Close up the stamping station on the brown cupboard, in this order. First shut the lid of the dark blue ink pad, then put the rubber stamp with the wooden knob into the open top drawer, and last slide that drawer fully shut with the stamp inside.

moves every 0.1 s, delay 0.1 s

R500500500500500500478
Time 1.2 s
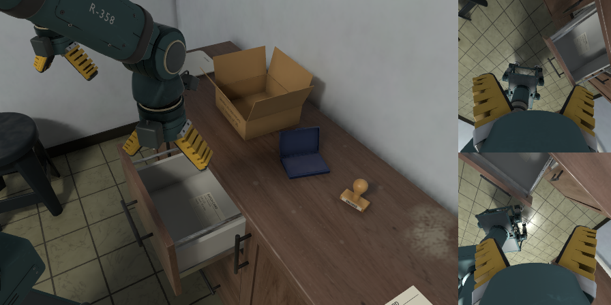C542 R474602355500600500596500473087e436504299 L406604429500600501596500473087e345519383

R504502504501502500500 L494500502
R511505510502505500500 L485500504
R520509519504509499500 L472500508
R529512528505513498500 L460500511
R534515533506515498500 L453500513
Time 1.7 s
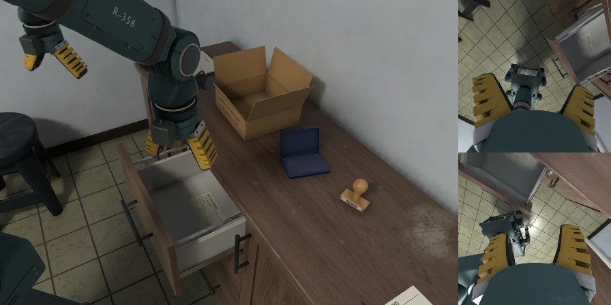C542 R479604360501600503594500466068e439505303 L400604430500600501596500473087e341518383

R536516535507516498500 L454500513
R538517536508517498500 L462500510
R538517536508517498500 L474500507
R539517536508517498500 L486500504
R538516536508517498500 L495500502
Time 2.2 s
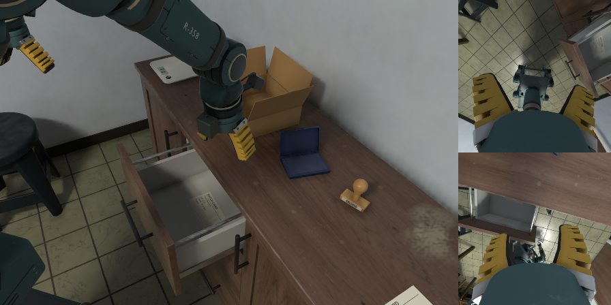C542 R500614380507599515578504438066e453513319 L378604437501600501596500473087e328514382

R538516536508517497500
R537516536508517497500
R538517536507517498500
R538517536507517498500
R537516536508517497500
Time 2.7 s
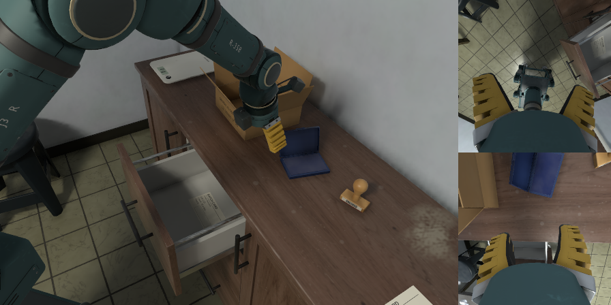C542 R521623399516596524555511417066e464527335 L377604437500600501596500473087e327514382

R536515536508517497500
R531513531507515498500
R524511524507514498500
R520511522505510498500
R519514524
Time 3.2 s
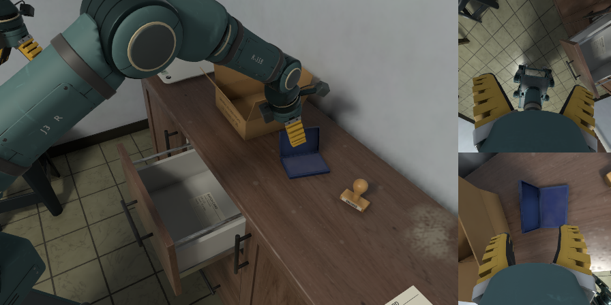C542 R537630415527592530531521407066e470543349 L377604437500600501596500473087e327514382

R515516523
R511515519
R506508512
R502503505
hold
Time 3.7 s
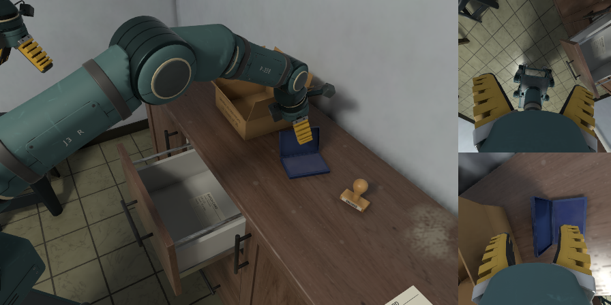C542 R544637425528591530529521407066e473558357 L377604437500600501596500473087e327514382

hold
R500501500
R502509502
R503518504501501500500
R505524505
R505525503
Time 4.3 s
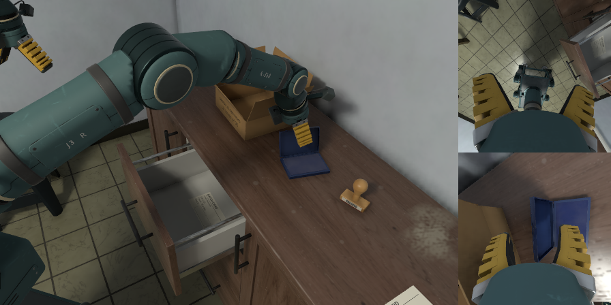C542 R544641425528591530529522407066e474562358 L377604437500600501596500473087e327514382

R505516495
R505507487500500500495
R505497483499500499500
R505492483497500499500
R506489483496500499500
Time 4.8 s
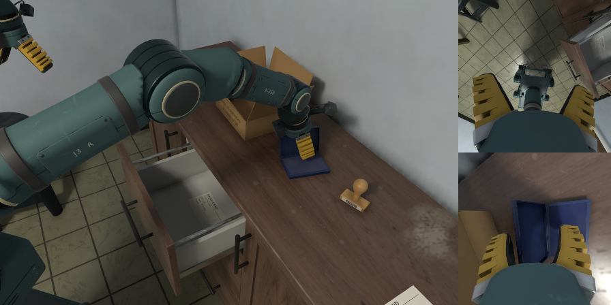C542 R547648422529591530529522407066e476566357 L377604437500600501596500473087e327514382

R506490482495500499492
R506492481493500499500
R506494481492500499492
R507497480490500498500
R507499480490500497493
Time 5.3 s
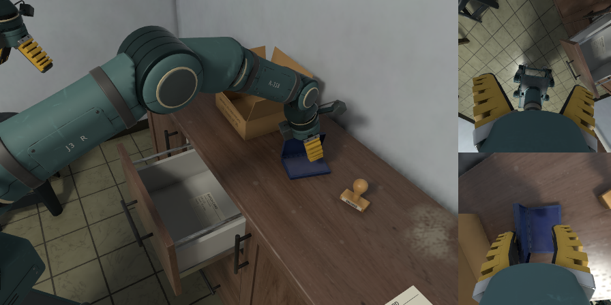C542 R550643413530593522529513405052e476560355 L377604437500600501596500473087e327514382

R506503481492500498500
R506508481495500499500
R506514481
R505516482499500500500
R503516486
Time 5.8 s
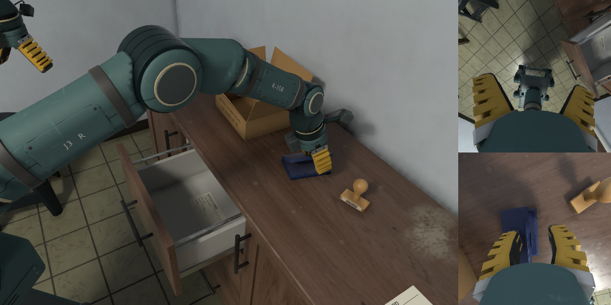C542 R554646401533594509529499404043e476560355 L377604437500600501596500473087e327514382

R502515490
R501513494
R501511496
R501512496
R501515495
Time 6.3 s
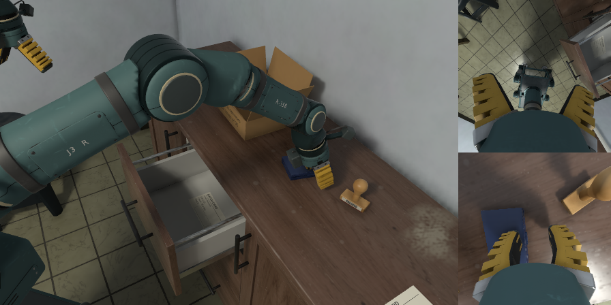C542 R555652396533594509529499404044e478563353 L377604437500600501596500473087e327514382

hold
R501513496498501500507
hold
hold
hold
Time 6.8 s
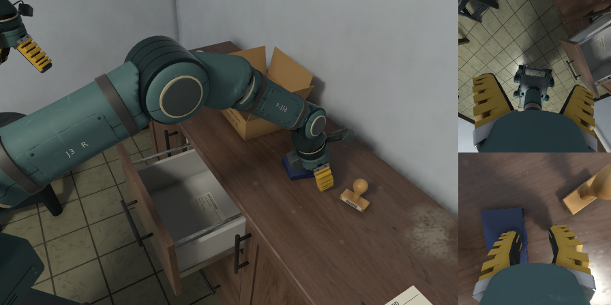C542 R555653396534593511529501404044e478563352 L377604437500600501596500473087e327514382

hold
hold
hold
R501502496
R501491496
R502474497
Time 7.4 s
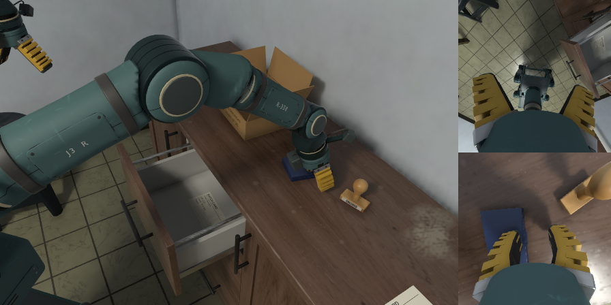C542 R555653395533594510529500404044e478562352 L377604437500600501596500473087e327514382

R504460495500500499517
R511463485501502498500
R519475476502503497500
R525486469502503497500
R526490467502503496500
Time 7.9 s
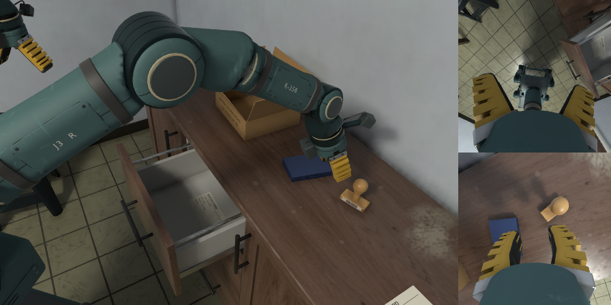C542 R561637387537592509526499403047e477553347 L377604437500600501596500473087e327514382

R521492473502502497500
R514495483501501498500
R507498492
hold
hold
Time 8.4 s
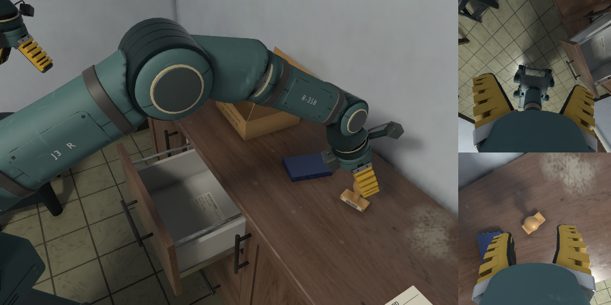C542 R569634377541591510524500403062e480552340 L377604437500600501596500473087e327514382

hold
R502507501
R504515503
R506522504
R507524504
R507526504
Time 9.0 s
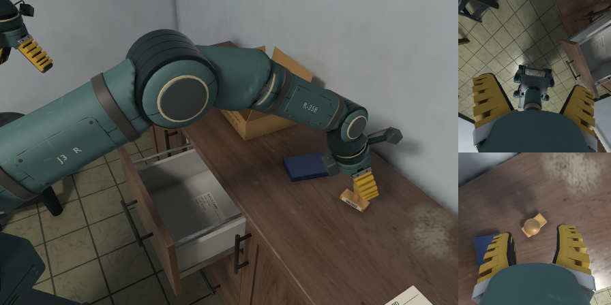C542 R571639378541591510524500403062e482557341 L377604437500600501596500473087e327514382

R507524505
R506519504
R504513502
R502506501
hold
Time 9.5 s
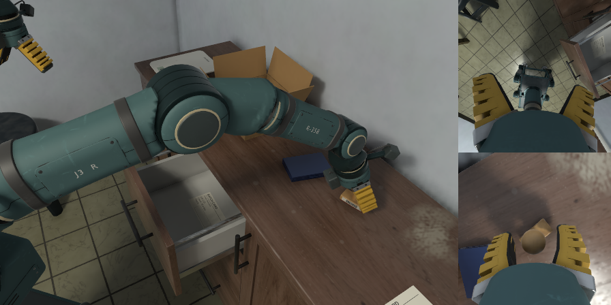C542 R574651380541591510523500403062e485569343 L377604437500600501596500473087e327514382

hold
R500500500500501500460
R500500500500501500460
R500500500500500500460
R500500500500500500460
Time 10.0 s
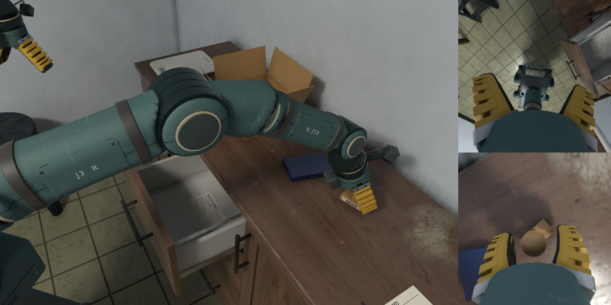C542 R574651380541591510523500403059e485570344 L377604437500600501596500473087e327514382

R500500500500500500461
hold
hold
hold
hold
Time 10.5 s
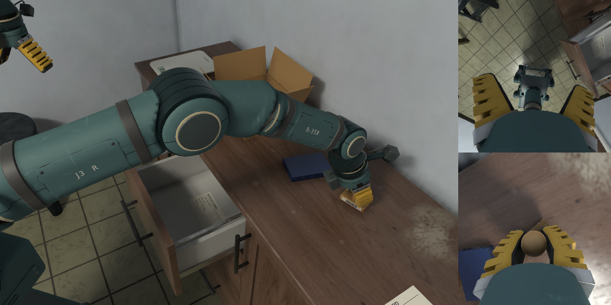C542 R574651380541591510523500403016e485570344 L377604437500600501596500473087e327514382

hold
R499498499
R497489499
R496479499
R495476499
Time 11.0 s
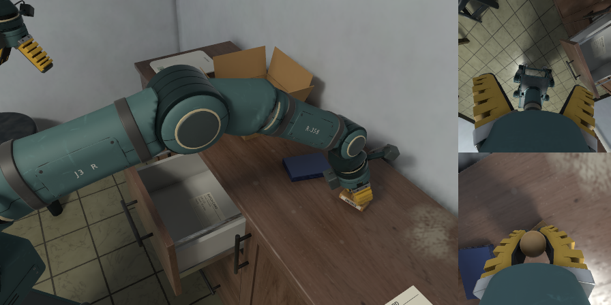C542 R574649380541591510523500403013e484568343 L377604437500600501596500473087e327514382

R496480499
R498489500
hold
R500500499
hold
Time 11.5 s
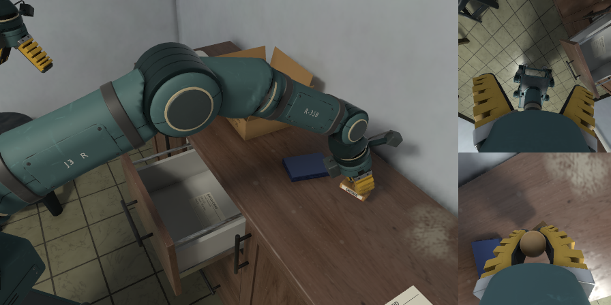C542 R572641380541591510523500403013e483561343 L377604437500600501596500473087e327514382

R498499500
R490499503500503500500
R480498505500507500500
R467496508500512500500e480474515
R457495510500516500500
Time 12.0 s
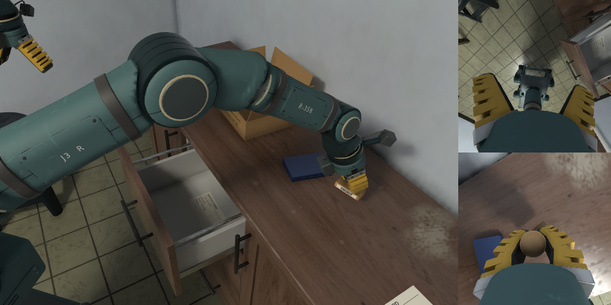C542 R568641381542591508518500402013e480556345 L377604437500600501596500473087e327514382

R452495511500518500500
R450494512499518500500
R450495511499518501500
R449496511500519501500
R448497512500519500500
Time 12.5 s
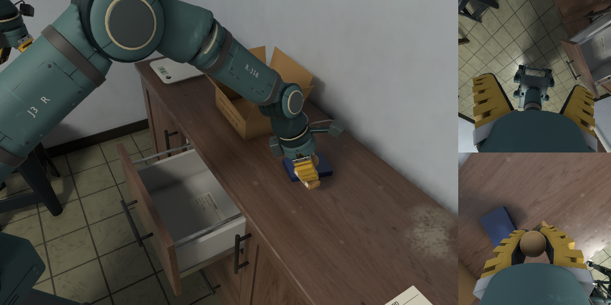C542 R542638386542591495487501401013e462542359 L377604437500600501596500473087e327515382

R449499512499518500500
R449501512499518501500
R450503512499519501500
R449504512499519500500
R448506513500519500500
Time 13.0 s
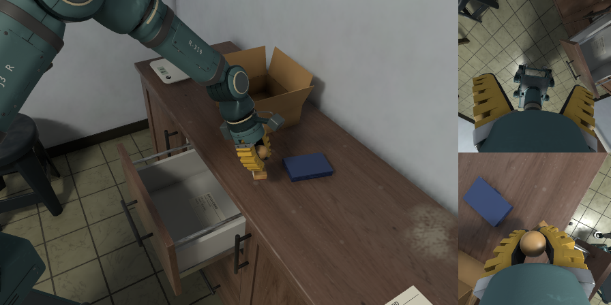C542 R515638393537591481454500411013e441537372 L377604437500600501596500473087e327515382

R448507512500518500500
R449509511500518501500
R450509512500519501500
R452510511499518501500
R455515511499518500500
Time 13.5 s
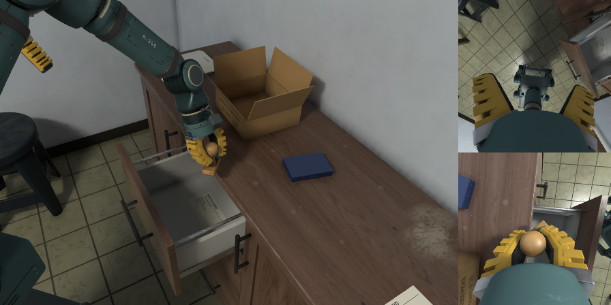C542 R487642399529591469426501433013e422539380 L377604437500600501596500473087e327515382

R461522509500517500500
R474533506500510501500e494520513
R484543504500503501500e501526514
R493549502
R498550501
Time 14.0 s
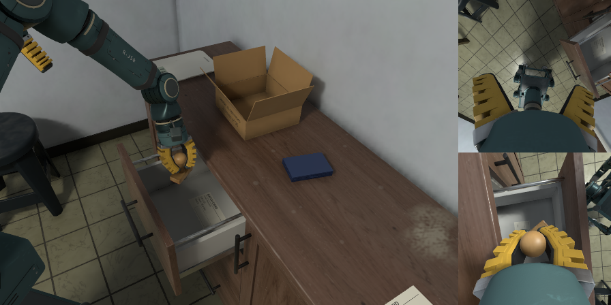C542 R470657404521590463413500451013e415549388 L377604437500600501596500473087e327514382

R500550500501500500500
R500551500
R501551500
R500550500
R500547500
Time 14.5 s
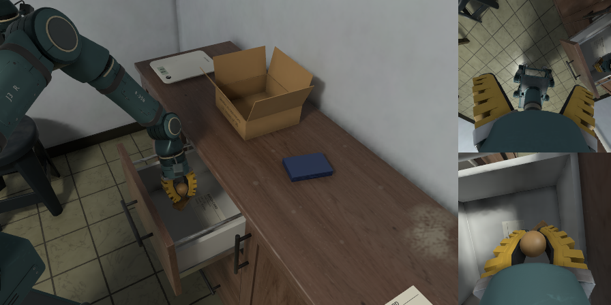C542 R469685404520591463413500451013e418571395 L377604437500600501596500473087e327514382

R500543500
R500532500
R500521500
R500514500
R499511500
